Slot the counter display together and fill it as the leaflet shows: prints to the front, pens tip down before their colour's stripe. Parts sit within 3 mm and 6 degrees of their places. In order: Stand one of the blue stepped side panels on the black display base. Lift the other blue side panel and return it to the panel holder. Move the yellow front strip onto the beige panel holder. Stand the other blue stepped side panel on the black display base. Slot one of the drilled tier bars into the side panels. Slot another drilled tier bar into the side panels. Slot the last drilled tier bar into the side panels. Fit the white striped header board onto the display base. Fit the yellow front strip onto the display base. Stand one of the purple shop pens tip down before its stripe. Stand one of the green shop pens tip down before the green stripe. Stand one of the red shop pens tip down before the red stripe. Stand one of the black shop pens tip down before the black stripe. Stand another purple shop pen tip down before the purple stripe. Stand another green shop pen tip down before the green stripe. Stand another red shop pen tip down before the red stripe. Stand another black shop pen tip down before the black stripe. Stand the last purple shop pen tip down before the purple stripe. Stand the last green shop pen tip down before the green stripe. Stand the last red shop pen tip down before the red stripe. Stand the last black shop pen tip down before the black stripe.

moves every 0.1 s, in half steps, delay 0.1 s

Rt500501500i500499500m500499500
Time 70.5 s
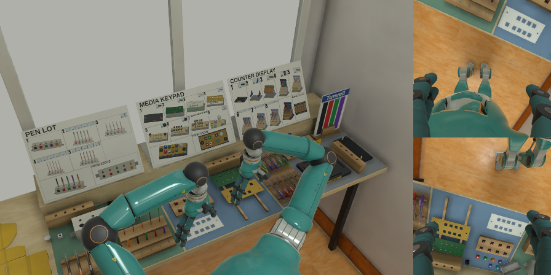C539 R540757492499600500431500428126t500425646i512574647m488574647e606733506 L495751445501600499570500572126t500575645i512426647m488426647e434705403

R500496500t500509500i500491500m500491500
R500492500t500512500i500488500m500488500
R500492500t500511499i500489499m500489499
Rt500508499i500490499m500490499
Rt500506500i500489500m500489500
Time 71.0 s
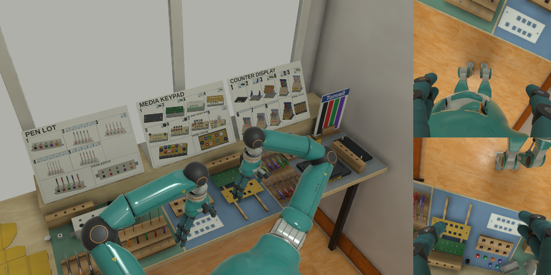C539 R540756492499600500431500428105t500438645i512560647m488560647e606732505 L495751445501600499570500572126t500575645i512426647m488426647e434705403

Rt500506500i500488500m500488500
Rt500506500i500488500m500488500
R500496500t500507500i500488500m500488500 L500496500
R500486500t500508500i500488500m500488500e503484497 L501484499e499500507
R501470499501500501500t500509500i500488500m500488500e506466494 L501470499501500501500e499492513
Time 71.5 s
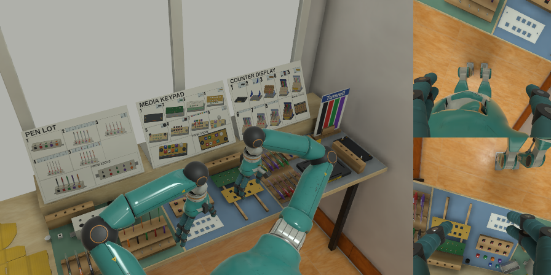C539 R541755492499600500431500428077t500448646i512542647m488542647e606732505 L495751444501600499570500572126t500575645i512426647m488426647e434705403

R501458499t500509500i500488500m500488500e510448490 L501458499e501478510
R501448499t500509500i500488500m500488500e511436483 L501448499e504468504
R501442499t500509500i500488500m500488500e511430477 L501444499e507466501
R501450499501500501500t500512500i500488500m500488500e513436479 L501450499501500501500e507464499
R501458499t500512500i500489500m500489500e515438479 L501458499e507462496
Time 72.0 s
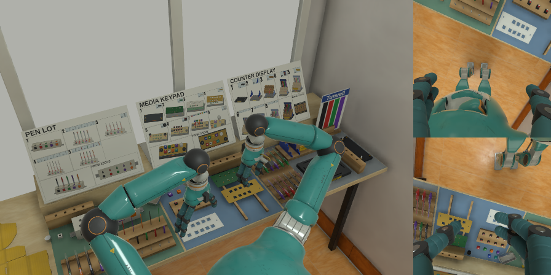C539 R541742491499600501431500428045t500462646i512524647m488524647e608717501 L495737444500600500570500572126t500575645i512426647m488426647e435699405

R501460499t500512500i500495500m500495500e515436476 L500462500e507462493
R500462500t500512500i500496500m500496500e515434473 L500462500e507464493
R500460500t500512500e517430469 L501460499e508464491
R501464499t500505498i500494498m500494498e517428466 L501464499e510464490
R500466500t500510495i500489496m500489496e515424462 L500468500e508466489
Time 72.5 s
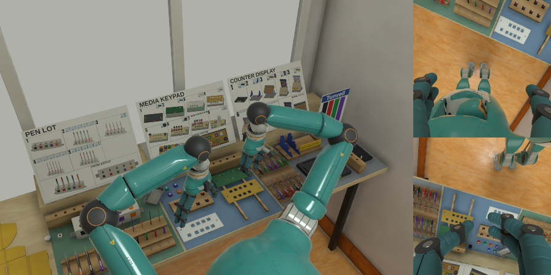C539 R541730491498600501431500428018t500481646i512516647m488516647e612698494 L496726444499600501570500572126t500575645i512426647m488426647e437689403

R500470503t500502500i500499500m500499500e513420459 L499470501e508472489
R499478504t500506500i500499500m500499500e508416458 L497478503499500499500e507476487
R496494504499500499500t500508498i500497499m500497499e500436469 L496494504497500497500e506490491
R497504503t500499501i500504501m500504501 L496506504e499504499
hold
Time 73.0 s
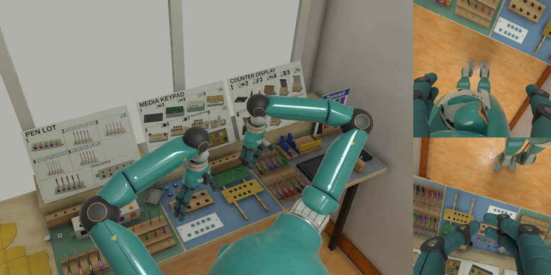C539 R541725492500600500431500428002t500490643i512509645m488509645e615676483 L495721444501600499570500572126t500575645i512426647m488426647e439681400

hold
L501492499
R500496497500500500500
R499498499
hold
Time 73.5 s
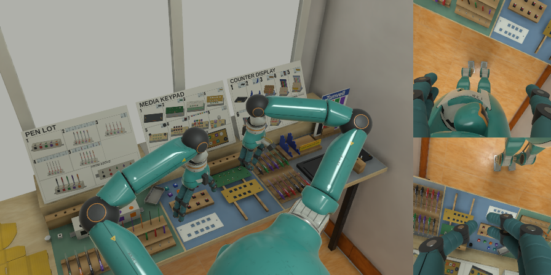C539 R540725492499600500431500428013t500485645i512515646m488515646e614677483 L495721444501600500570500572126t500575645i512426647m488426647e439683400

hold
hold
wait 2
B500499499
B501496498
B501492496
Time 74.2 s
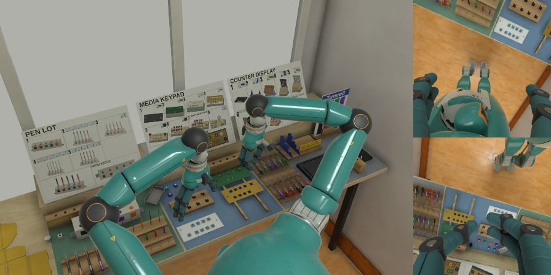C539 R540725492500600500431500428013t500485645i512515646m488515646e614677483 L495721445501600500570500572126t500575645i512426647m488426647e439683400

B502488493
B502485491
B503481489
B503478488
B503475486
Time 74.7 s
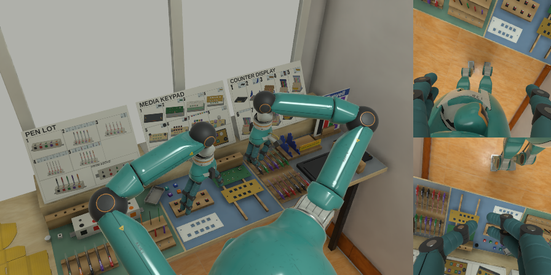C539 R548725498500600500429500430013t500485645i512515646m488515646e621677487 L501721452501600500572500570126t500575645i512426647m488426647e444683409

B504472484
B504469482
B504467481
B505466481
B505464480
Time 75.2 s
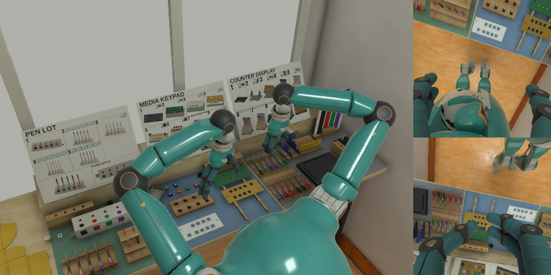C539 R565725510499600500425500434013t500485645i512515646m488515646e638677494 L515721467501600500576500565126t500575645i512426647m488426647e455683428

R500500500 B505463479
B505463478
B505462478
B505462479
B505463479
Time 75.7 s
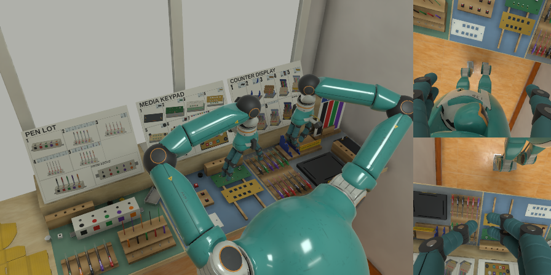C539 R588725524499600500419500441013t500485645i512515646m488515646e659677502 L535721485500600500581500559126t500575645i512426647m488426647e472682451

B505464479
B504465480
B504467481
B504469482
B504472484
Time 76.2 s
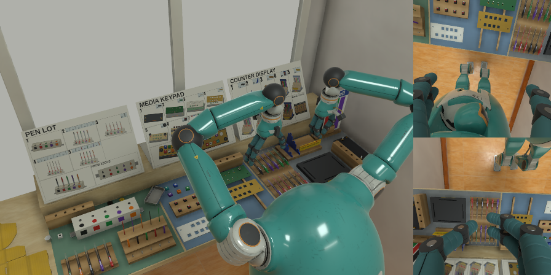C539 R611725535499600500415500447013t500485645i512515646m488515646e681677508 L555721501500600499585500552126t500575645i512426647m488426647e490682471

B504474486
B503477487
B503481489
B502484491
B502487493
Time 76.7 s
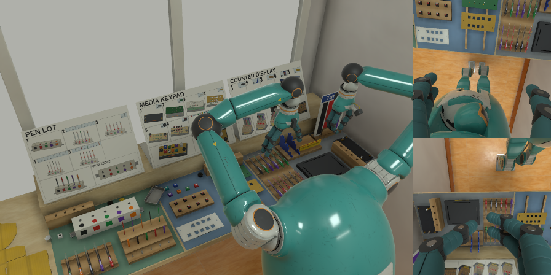C539 R628725542499600500412499452013t500485645i512515646m488515646e695677511 L570721511500600499588500547126t500575645i512426647m488426647e503682485

B501491494
B501495497
hold
hold
hold
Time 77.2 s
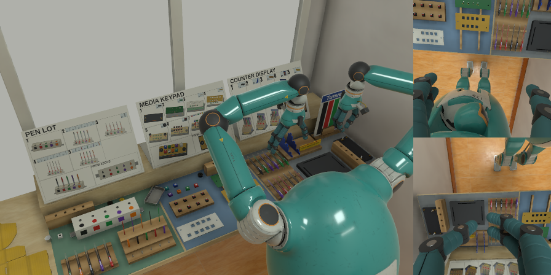C539 R633725544499600500412499453013t500485645i512515646m488515646e700677512 L575721514500600499589500546126t500575645i512426647m488426647e507682489

hold
hold
hold
R499502504501500501500
R496504510503502503500
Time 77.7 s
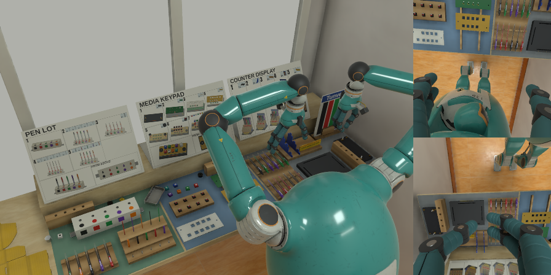C539 R633725544499600500412500453013t500485645i512515646m488515646e700677512 L575721514500600500589500546126t500575645i512426647m488426647e507682489

R494506517507504504500
R492508525510506507500
R489510534514506511500
R487510541517508514500e510516504
R485510550518510515500e510514504
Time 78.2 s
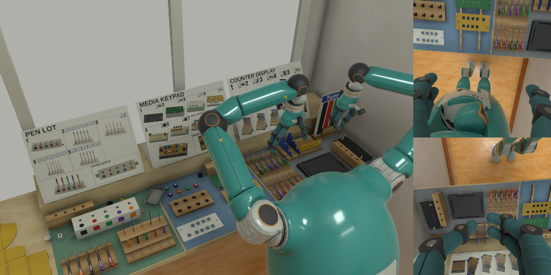C539 R631727550494599508410498457013t500485645i512515646m488515646e701679513 L575721514500600500589500546126t500575645i512426647m488426647e507682489

R482510555521510518500e510518507
R479510561524510521500e511524508
R475510565526508522500e511526511
R471506569527506527500e513530513
R468500569530506530500
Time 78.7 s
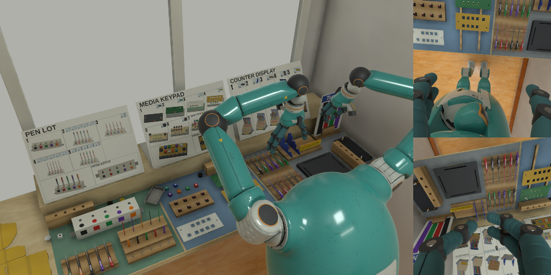C539 R625730566478593529407489464013t500485645i512515646m488515646e704684515 L575721514500600499589500546126t500575645i512426647m488426647e507683489

R464496568531504531500e511538517
R457492567533502532500e510534516
R452488562534498534500e509538520
R448484555534494537500e509542520
R446480546533490538500e506542520
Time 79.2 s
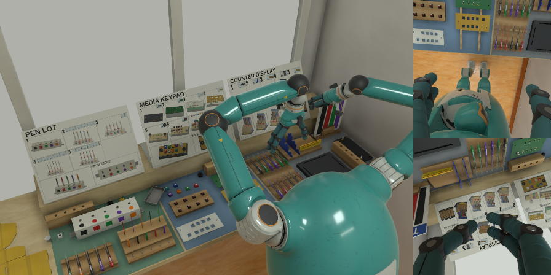C539 R614728585454570554412472461013t500485645i512515646m488515646e707693519 L575721514500600500589500546126t500575645i512426647m488426647e507682489

R444480534531484537500e504542521
R441476523531482534500e500540523
R442476510530480532500e499538521
R446482500526476531500e499536518
R449480492523474531500e496532518
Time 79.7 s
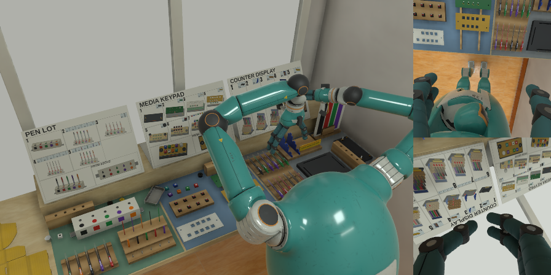C539 R599722594430537561429461442013t500485645i512515646m488515646e707705525 L575721514500600499589500546126t500575645i512426647m488426647e507683489

R450486485516474530500e492536523
R452486478511470525500e487530524
R453492471506468523500e485528524
R452496463500464520500e480522526 Le500496497
R452504455494460514500e476518527
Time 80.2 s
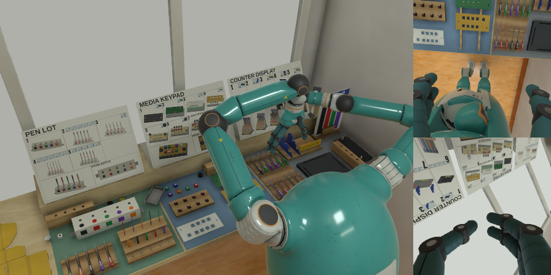C539 R584716588408505540462455419013t500485645i512515646m488515646e704713531 L575721514500600499589500546126t500575645i512426647m488426647e507683489

R453516448489458506500e475516528
R456526442484456496500e470508530
R460540441480456486500e466504531
R466540441480458480500e466494528
R474556444479462470500e463492528
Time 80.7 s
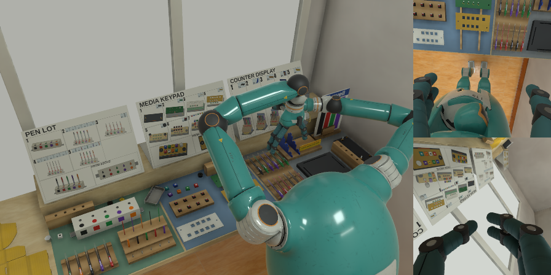C539 R571721572400505500497444417013t500485645i512515646m488515646e697717539 L575721514500600499589500546126t500575645i512426647m488426647e507682489

R484566451479468462500e466494526
R494566460481474453500e465486524
R503570469481480448500e463482523
R513570479484486445500e462480521
R520566489490492442500e462474519
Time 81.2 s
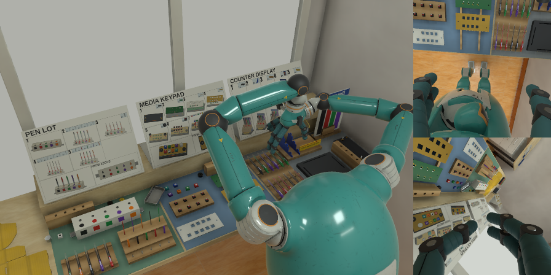C539 R568740559413538469495430429013t500485645i512515646m488515646e687714547 L575721514500600499589500546126t500575645i512426647m488426647e507682489

R527564501493500442500e465476516
R533556513497506443500e468476513
R538550521501512442500
R540542528504516445500
R540530534508518449500
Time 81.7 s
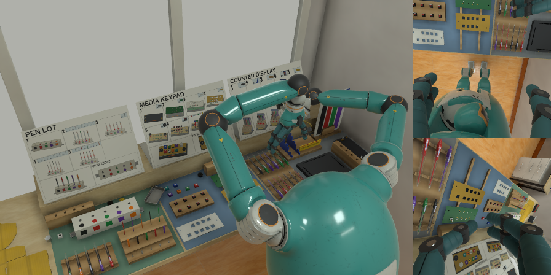C539 R576758560444576466457439434013t500485645i512515646m488515646e678707550 L575721514500600499589500546126t500575645i512426647m488426647e507682489

R541522538511520452500
R543516539512522456500
R540510537514522463500
R537502537515522467500
R533498535514520472500
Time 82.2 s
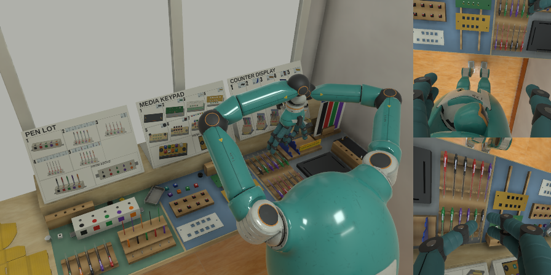C539 R589765570477596483424471441013t500485645i512515646m488515646e671701552 L575721514500600499589500546126t500575645i512426647m488426647e507682489

R528496531513518476500
R524494527513516479500
R520492523511514483500
R516494515508510489500e490484499
R510496510506506491500
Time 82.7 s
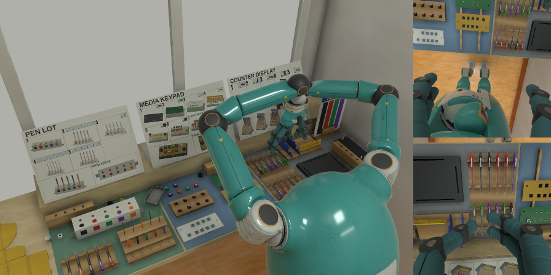C539 R597763579497600497412496453013t500485645i512515646m488515646e668697552 L575721514500600500589500546126t500575645i512426647m488426647e507682489

R504498504
hold
hold
R504540538
R507578575
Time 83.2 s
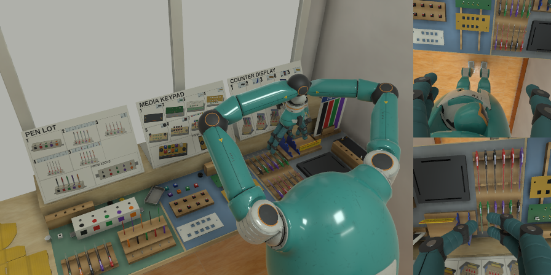C539 R598763581500600500410500456013t500485645i512515646m488515646e667696552 L575721514500600500589500546126t500575645i512426647m488426647e507682489

R509594588500500500500
R508590589
R509588588
R509582582
R506552551503500500500
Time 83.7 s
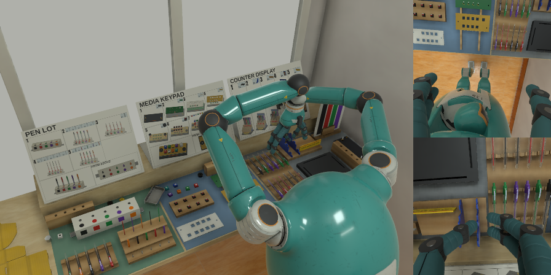C539 R600786603500600499410500456013t500485645i512515646m488515646e657710558 L575721514500600500589500546126t500575645i512426647m488426647e507682489

R500518517
hold
hold
hold
hold
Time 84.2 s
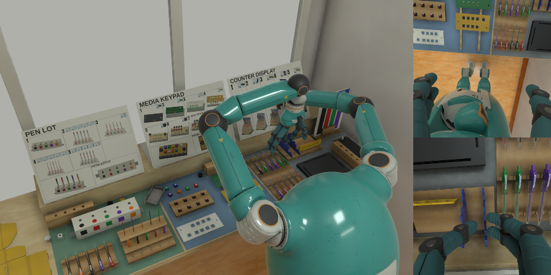C539 R601793609500600500410500456013t500485645i512515646m488515646e652715559 L575721513500600500589500546126t500575645i512426647m488426647e507682489

hold
R499500501
hold
hold
hold
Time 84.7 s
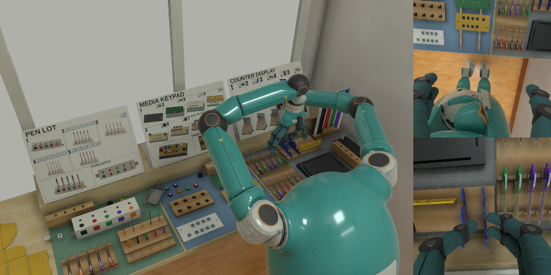C539 R600793610500600500410500456013t500485645i512515646m488515646e652715559 L575721514500600500589500546126t500575645i512426647m488426647e507682489

R497516500
R494530500500498500500
R494534500
R493532501500498500500
R496530501
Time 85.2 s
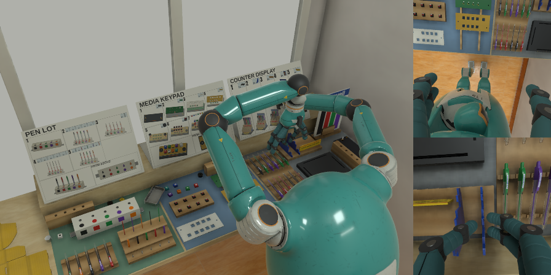C539 R599799610500600500411500455013t500485645i512515646m488515646e650718559 L575721514500600499589500546126t500575645i512426647m488426647e507682489

R497526500
R500524500
R500522500
R500514500
R500504500
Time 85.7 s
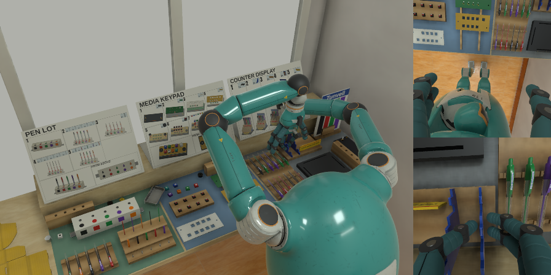C539 R599806610500600500411500455013t500485645i512515646m488515646e648722559 L575721514500600500589500546126t500575645i512426647m488426647e507682489

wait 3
Rt500503500i500497500m500497500
Rt500504500i500496500m500496500
hold
Rt500504500i500496500m500496500
Rt500504500i500496500m500496500
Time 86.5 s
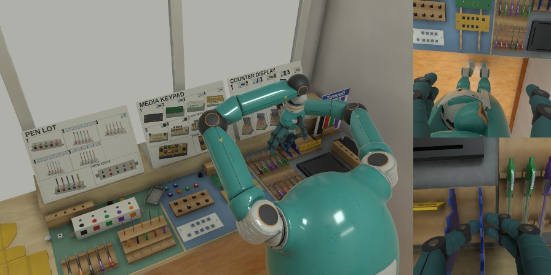C539 R599806610500600500411500455007t500488645i512512646m488512646e648723559 L575721514500600500589500546126t500575645i512426647m488426647e507682489

Rt500504500i500496500m500496500
Rt500499500i500496500m500496500
Rt500504498i500497499m500497499
Rt500513494i500491496m500491496
Rt500522488i500486492m500486492
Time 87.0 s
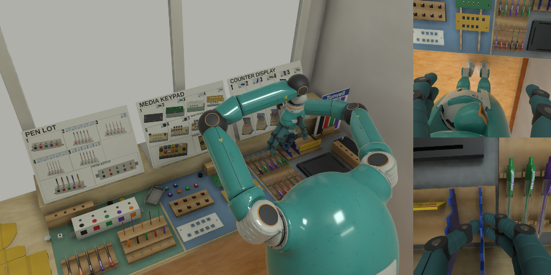C539 R599806610500600500411500455001t500489645i512508647m488508647e648723559 L575721514500600500589500546126t500575645i512426647m488426647e507682489

R500498500t500522488i500485492m500485492
R500486500i500484492m500484492
R500472500
R504464493
R511466480
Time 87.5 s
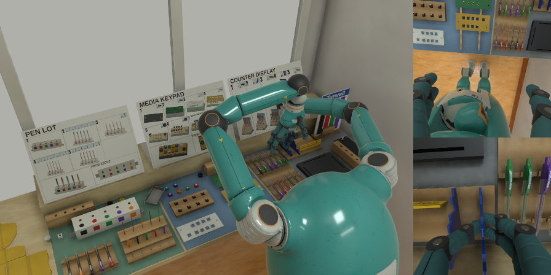C539 R599803610500600500411500455000t500492644i512508646m488507646e649721559 L575721514500600500589500546126t500575645i512426647m488426647e507682489

R528476452501500501500
R546484422503500503500e586452481
R557486402503500503500e596452471
R562486392
R562490389501500501500
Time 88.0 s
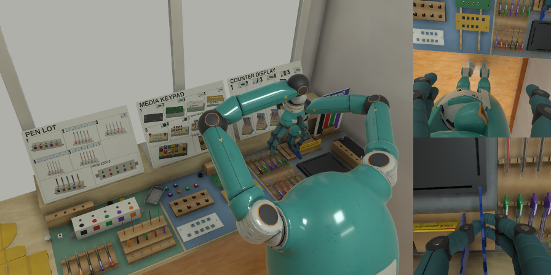C539 R608796594499600503411500455000t500492644i512507646m488507646e668710555 L575721514500600499589500546126t500575645i512426647m488426647e507682489

R560494394503500503500
R545510421
R521530462
R506532489
hold
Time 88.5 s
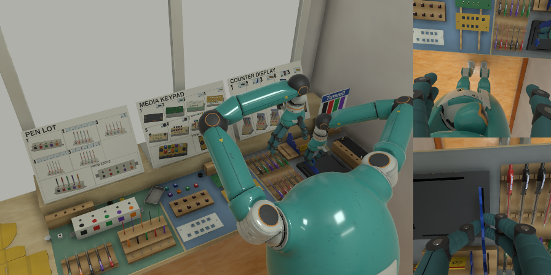C539 R621798571497600505411500455000t500492644i512507646m488507646e686706546 L575721513500600500589500546126t500575645i512426647m488426647e507682489

hold
hold
hold
hold
hold
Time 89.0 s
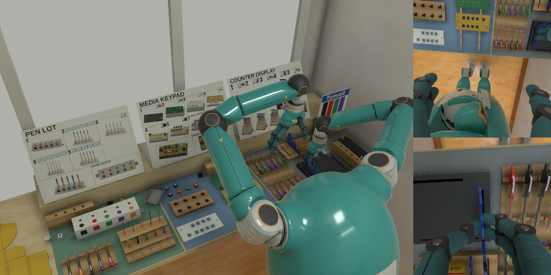C539 R621799571498600505411500455000t500492644i512507646m488507646e686707546 L575721514500600500589500546126t500575645i512426647m488426647e507682489

R500504500499500501500
R500506500497500506500
R499506501497500506500
R499506501497500506500
R497508500
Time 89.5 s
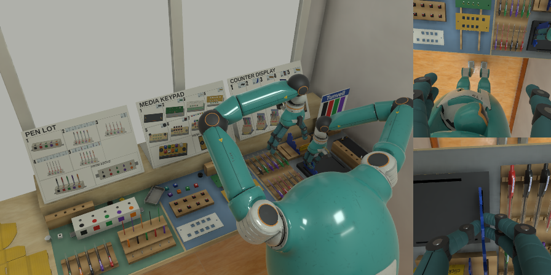C539 R621801571495600503411497455000t500492644i512507646m488507646e686708546 L575721514500600500589500546126t500575645i512426647m488426647e507682489

R499508499
R500508497
R501508499
R501504499
R501502499499500499500
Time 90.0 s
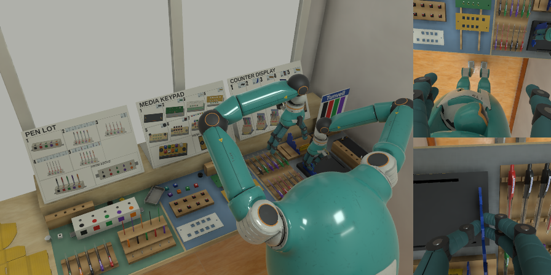C539 R621803571493600502411495455000t500492644i512507646m488507646e686709546 L575721514500600500589500546126t500575645i512426647m488426647e507682489

R500502500496500499500
R499502501494500497500
R500502503494500497500
R500504503496500499500
R499506501
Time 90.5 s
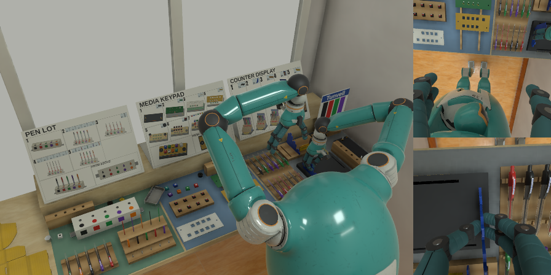C539 R621803571495600499411495455000t500492644i512508646m488507646e685709547 L575721514500600500589500546126t500575645i512426647m488426647e507682489

R500508500
R500508500
R500508500
hold
R500502500
